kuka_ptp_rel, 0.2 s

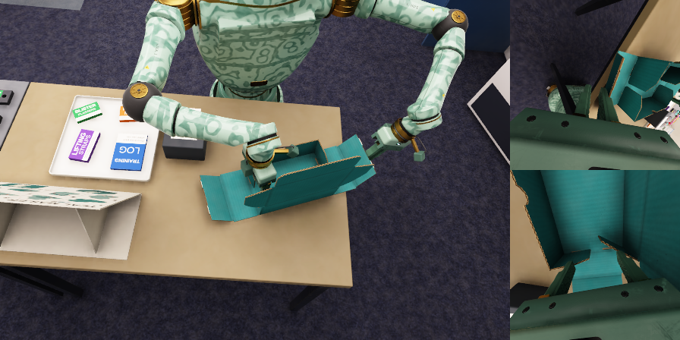R joints 102 25 -89 92 121 -107 -2, 549 -91 843, 1 1 -100, 98 22 1, 77. L joints 100 66 -100 103 128 -67 52, 513 264 806, 5 -50 -86, 10 -86 50, 16. Torso joints 197. Base. Camera 971 -241 1745, -44 15 -88, 20 98 6

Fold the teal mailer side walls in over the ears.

R: PTP_REL {A1 -0.06, A2 0.05, A3 0.03, A4 -0.05, A5 -0.03, A6 0.03, A7 -0.12}
R: GRIP(77.2)
L: PTP_REL {A1 -4.02, A2 0.63, A3 3.53, A4 -1.18, A5 7.93, A6 4.46, A7 -8.98}
L: GRIP(55.7)
